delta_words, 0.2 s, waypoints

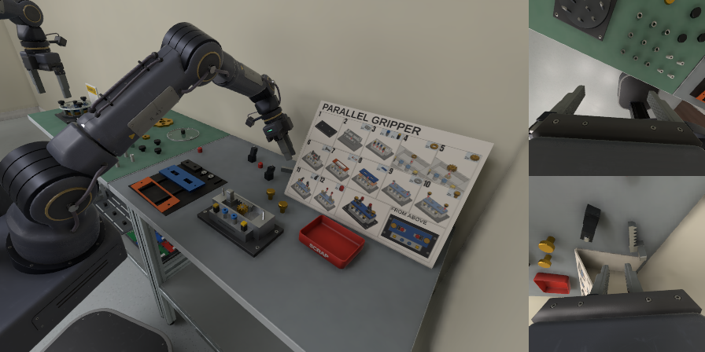R 97 404 780, 46 87 -19, 37 1 93, 26. L -689 264 905, 0 100 0, 94 0 -35, 110. Base. Camera 494, 2 53 85, 100 -4 0

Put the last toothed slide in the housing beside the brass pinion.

R right 31 down 11 away 36 tipnear 1 ccw 4 tipright 5 L right 0 tipaway 0 B500500500
